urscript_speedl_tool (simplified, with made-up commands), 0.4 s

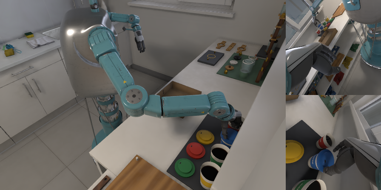R 330 614 484, 16 97 -20, 81 -2 58, 45, tips 15 6 124, 15 88 126, 6 43 74. L -64 579 1261, 0 100 0, -44 0 90, 29, tips 15 -25 124, 21 -69 125, 4 -69 125. Base. Camera 743, -5 63 78, 100 7 0

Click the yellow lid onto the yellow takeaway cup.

right: speedl(in_tool([0.167, -0.051, -0.043, 0.09, -0.02, 0.30]), a=5)
right: rq_move(134)
right: set_thumb([0.000, 0.000, 0.000])
right: set_index([0.000, 0.000, 0.000])
right: set_middle([0.000, 0.000, 0.000])
left: speedl(in_tool([0.000, 0.000, 0.000, 0.00, 0.00, 0.00]), a=5)
left: rq_move(176)
left: set_thumb([0.000, 0.000, 0.000])
left: set_index([0.000, 0.000, 0.000])
left: set_middle([0.000, 0.000, 0.000])
set_base([0.000, 0.000, 0.000])
